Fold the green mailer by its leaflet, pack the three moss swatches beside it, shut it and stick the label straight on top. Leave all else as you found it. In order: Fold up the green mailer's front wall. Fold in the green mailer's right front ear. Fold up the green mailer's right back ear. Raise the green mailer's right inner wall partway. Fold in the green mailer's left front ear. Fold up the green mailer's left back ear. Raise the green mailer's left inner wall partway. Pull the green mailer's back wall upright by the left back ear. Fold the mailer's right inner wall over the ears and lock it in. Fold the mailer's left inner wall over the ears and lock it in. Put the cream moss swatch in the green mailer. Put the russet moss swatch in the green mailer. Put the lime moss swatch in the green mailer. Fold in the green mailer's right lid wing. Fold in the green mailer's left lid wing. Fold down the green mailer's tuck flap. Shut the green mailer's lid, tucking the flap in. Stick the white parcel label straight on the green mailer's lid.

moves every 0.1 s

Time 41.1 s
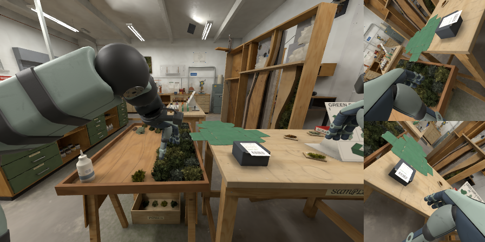C516 R583530309500600500537500593080t513490603i518589604m503590605r489590602e557520237 L487546333500600500463499407081t513510603i518411604m503411605r489410602e429521276 E522516

R500500499 L500499499
R500499499
R500496499e500497501 L500496499e501497501
R500492499e501493500 L500492499e500493501
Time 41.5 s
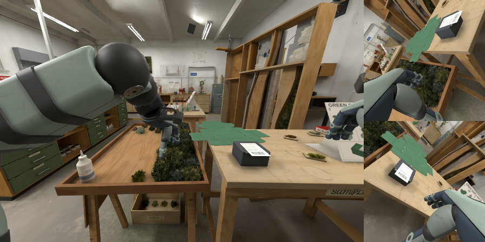C516 R583530309500600500537500593080t513490603i518589604m503590605r489590602e557520237 L487546333500600499463499407081t513510603i518411604m503411605r489410602e430521276 E522516

R500488498e501488500 L500488498e500488501
R500485498e501485501 L500485498e500485501
R499481499e501482501 L500482499e500482501
R500478499e500480502 L500479499e501479501
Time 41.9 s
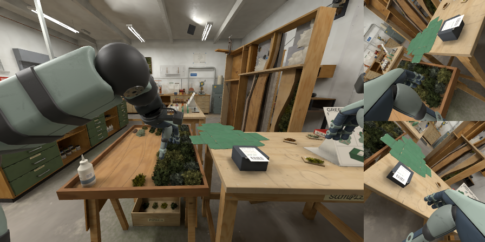C516 R583530309500600500537500593080t513490603i518589604m503590605r489590602e557521237 L487546333499600500463499407081t513510603i518411604m503411605r489410602e430522276 E522516

R500475499e497479504 L500475499e502478500
R500473499e495480506 L500472499e505476499
R500474499e496480504 L500474499e504477499
R500476499e498480503 L499476499e502478500
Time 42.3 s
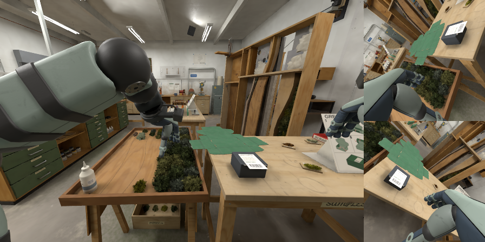C516 R583528309500600500537500593080t513490603i518589604m503590605r489590602e555521238 L487545333500600499463499407081t513510603i518411604m503411605r489410602e431522275 E522516

R500478498e500479501 L499478499e500479501
R499479498e501479501 L500478499e500479501
R500478498e501479501 L500478499e500479501
R500477499e500479502 L500477499e501478501
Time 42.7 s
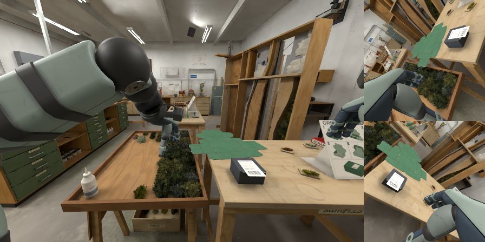C516 R583528309500600500537500593080t513490603i518589604m503590605r489590602e555521238 L487544333500600500463499407081t513510603i518411604m503411605r489410602e431522275 E522516

R500479499e501479501 L500479499e500479501
R500479499e501479501 L500479498e501479501
R500479499e501479501 L500479498e500479501
R500477498e500479502 L500477499e501478500
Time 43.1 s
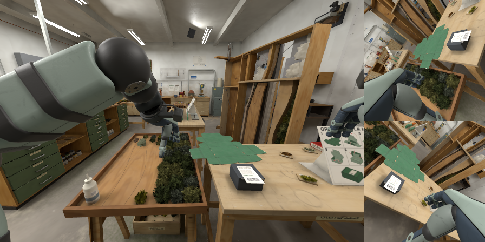C516 R583528309500600500537500593080t513490603i518589604m503590605r489590602e555521238 L487545333499600499463499407081t513510603i518411604m503411605r489410602e431522275 E522516

R500478498e501479501 L500478499e501478501
R500479499e501479500 L500478499e500479501
R500480499e501479500 L500479498e500479502
R500477498e500480502 L499478499e501479501
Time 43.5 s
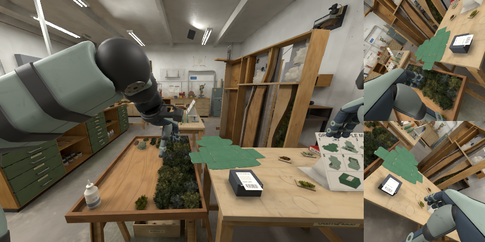C516 R583529309500600500537500593080t513490603i518589604m503590605r489590602e555521238 L487545333500600499463499407081t513510603i518411604m503411605r489410602e431522275 E522516

R500477498e500480502 L499478499e501479501
R500479499e501479501 L500478499e501479501
R499479499e500479502 L500477498e501478501
R500478498e501479501 L500478498e500479501
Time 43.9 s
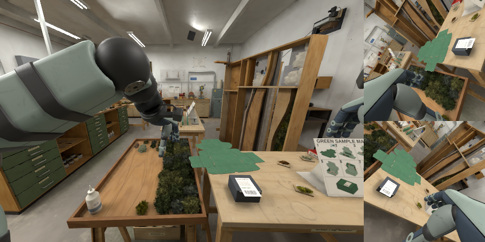C516 R583528309500600500537500593080t513490603i518589604m503590605r489590602e555521238 L487544333500600499463499407081t513510603i518411604m503411605r489410602e431522275 E522516

R500477498e500479502 L500478499e501478500
R500479498e501479501 L500479499e500479501
R500479499e501479501 L500478498e501479501
R500478499e500479501 L500478498e501479501
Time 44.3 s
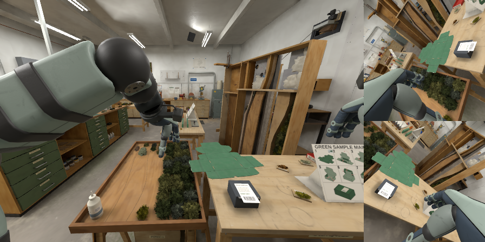C516 R583529309500600500537500593080t513490603i518589604m503590605r489590602e555521238 L487545333500600499463499407081t513510603i518411604m503411605r489410602e431522275 E522516

R500478499e500479502 L500478499e501479501
R500478498e501479501 L500478499e501479501
R500478498e500479502 L500478499e501479501
R500477498e500479502 L500478499e501478501
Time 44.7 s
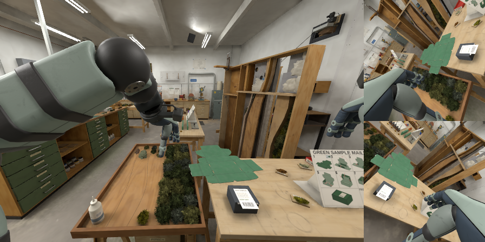C516 R583528309500600500537500593080t513490603i518589604m503590605r489590602e555521238 L487545333500600499463499407081t513510603i518411604m503411605r489410602e431522275 E522516

R499478499e501479501 L500478498e500478501
R499479499e501479501 L500478498e500478501
R500478498e501479501 L499477498e501479501
R500478498e501479501 L499478499e501479501
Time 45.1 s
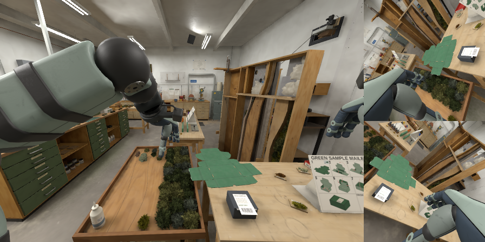C516 R583528309500600500537500593080t513490603i518589604m503590605r489590602e555521238 L487545333500600499463499407081t513510603i518411604m503411605r489410602e431522275 E522516

R500480498e502479500 L500480499e500479502
R500482498e505479499 L500482499e498480503
R500485498e506480498 L500485498e497482503
R500489498e504486499 L500489498e498487502
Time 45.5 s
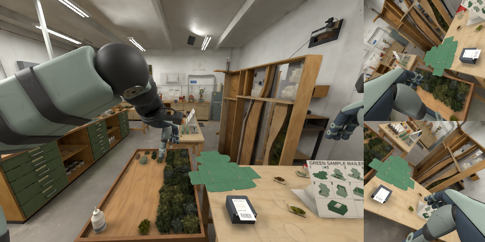C516 R583530309500600500537500593080t513490603i518589604m503590605r489590602e557521237 L487546333499600500463499407081t513510603i518411604m503411605r489410602e429522275 E522516

R500493499e501493500 L500493498e501493501
Re500498501 L500496499
hold
hold
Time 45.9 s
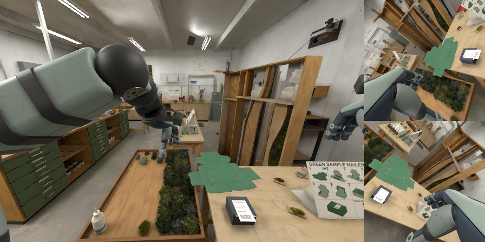C516 R583530309500600500537500593080t513490603i518589604m503590605r489590602e557520237 L487547333500600499463499407081t513510603i518411604m503411605r489410602e429521275 E522516

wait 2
E494507
L500499498 E476529
E452560
E431586
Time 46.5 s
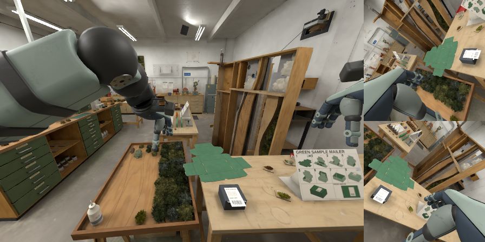C521 R577528316500600500530500596080t513490603i518589604m503590605r489590602e556518241 L479544332500600499470499405081t513510603i518411604m503411605r489410602e426519270 E518521

E424595
E435581
E459551
hold
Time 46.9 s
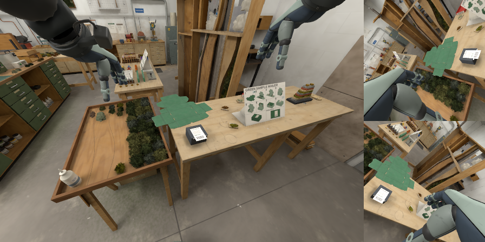C541 R549520336500600500502500600080t513490603i518589604m503590605r489590602e550510259 L451536326500600499497499400081t513510603i518411604m503411605r489410602e416511251 E501541

hold
hold
hold
hold
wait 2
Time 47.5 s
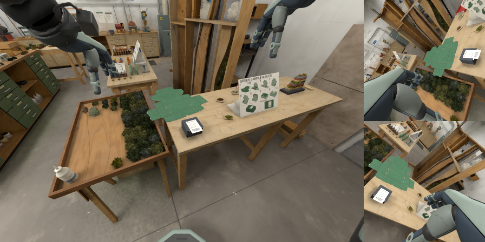C543 R547520338500600500500500600080t513490603i518589604m503590605r489590602e549509261 L448536325500600499500499400081t513510603i518411604m503411605r489410602e416510250 E500543

B503497502
B507491505
B512485508
B517480511
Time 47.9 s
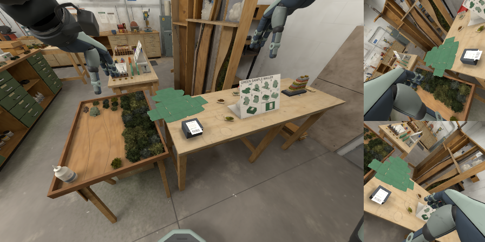C543 R547519338500600500500500600080t513490603i518589604m503590605r489590602e549509261 L449536325500600500500500400081t513510603i518411604m503411605r489410602e416511250 E500543

B521475514
B525471518
R501500498 B529466520
B533462522
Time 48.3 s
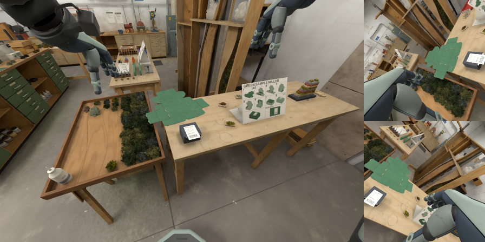C543 R546520338500600500500500600080t513490603i518589604m503590605r489590602e547509259 L448536325500600499500499400081t513510603i518411604m503411605r489410602e415510249 E500543

B537458525
B540455527
B543451529
B545449530
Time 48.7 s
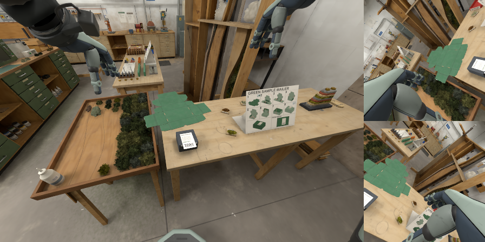C543 R547520338500600500500500600080t513490603i518589604m503590605r489590602e547509259 L448536325500600499500499400081t513510603i518411604m503411605r489410602e414511249 E500543

B547447531
B548446532
B549444533
B549443534
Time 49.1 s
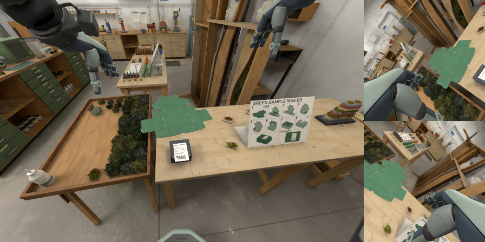C543 R547520338500600500500500600080t513490603i518589604m503590605r489590602e546509258 L448536325500600499500499400081t513510603i518411604m503411605r489410602e413511248 E500543

B549443534
B549445533
B549445532
B547446531
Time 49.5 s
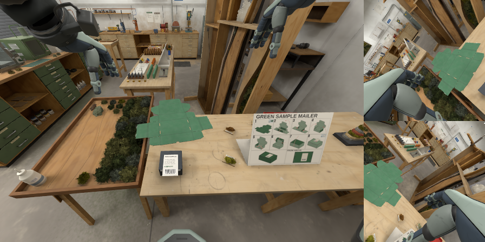C543 R546520338500600500500500600080t513490603i518589604m503590605r489590602e546509258 L448536325500600499500499400081t513510603i518411604m503411605r489410602e413510248 E500543

B545449530
B543452529
B540454528
B537457525
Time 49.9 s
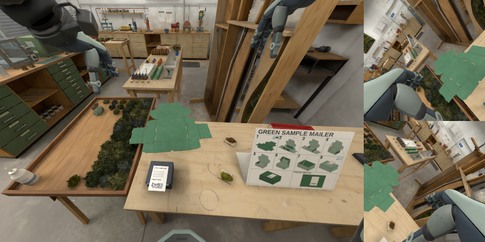C543 R546520338500600500500500600080t513490603i518589604m503590605r489590602e547509258 L448536324500600499500499400081t513510603i518411604m503411605r489410602e413510248 E500543

B534461523
B530465520
B526470518
B522474515
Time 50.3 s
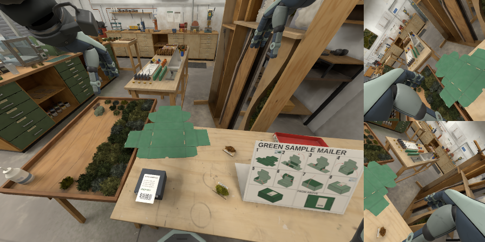C543 R546520338500600500500500600080t513490603i518589604m503590605r489590602e547509258 L448536324499600499500499400081t513510603i518411604m503411605r489410602e414510248 E500543

B518479512
B513484509
B508490506
B504495503
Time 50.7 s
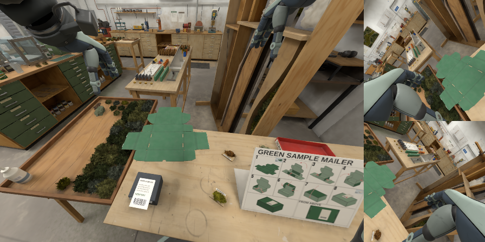C543 R546520337500600500500500600080t513490603i518589604m503590605r489590602e548509259 L448536324499600499500499400081t513510603i518411604m503411605r489410602e415510248 E500543

hold
hold
hold
hold
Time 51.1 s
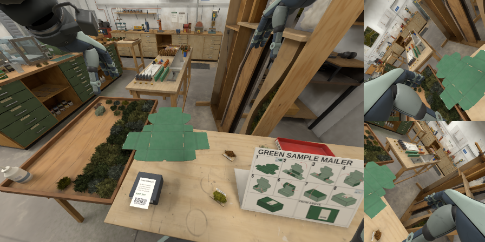C543 R547519338500600500500500600080t513490603i518589604m503590605r489590602e549509261 L448536325500600499500499400081t513510603i518411604m503411605r489410602e416510250 E500543

hold
hold
hold
hold
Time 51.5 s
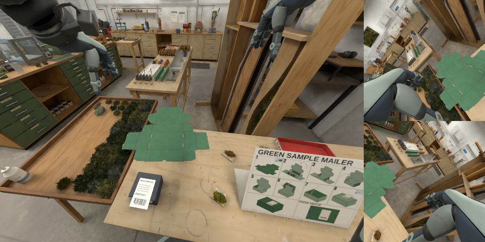C543 R546520338500600500500500600080t513490603i518589604m503590605r489590602e549509260 L448536325500600499500499400081t513510603i518411604m503411605r489410602e416510249 E500543

hold
hold
B502500500
B510501500
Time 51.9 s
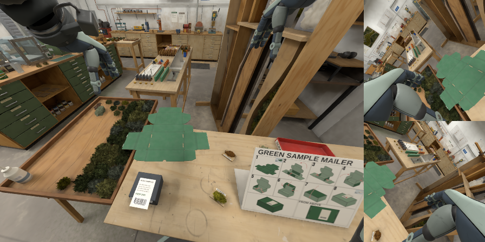C543 R547519338500600500500500600080t513490603i518589604m503590605r489590602e549509261 L448536325500600500500500400081t513510603i518411604m503411605r489410602e416511250 E500543

B523501501
B535502501
B542503501
B544503501
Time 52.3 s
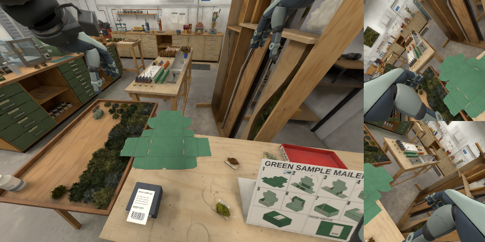C543 R546520338500600500500500600080t513490603i518589604m503590605r489590602e549509259 L448536325500600499500499400081t513510603i518411604m503411605r489410602e416511248 E500543

B541502501
B533502501
B521501500
hold
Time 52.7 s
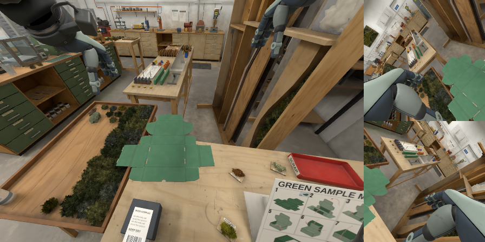C544 R547520337500600500500500600080t513490603i518589604m503590605r489590602e549508257 L448536323500600499500499400081t513510603i518411604m503411605r489410602e416510246 E500543

hold
hold
hold
hold
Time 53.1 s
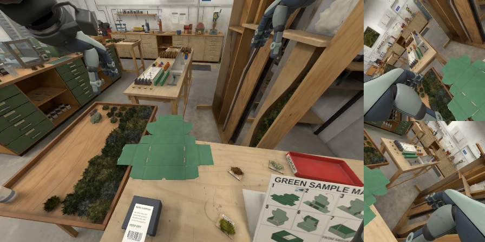C543 R546519338500600500500500600080t513490603i518589604m503590605r489590602e549509262 L448535325500600500500500400081t513510603i518411604m503411605r489410602e416511251 E500543

hold
hold
hold
hold
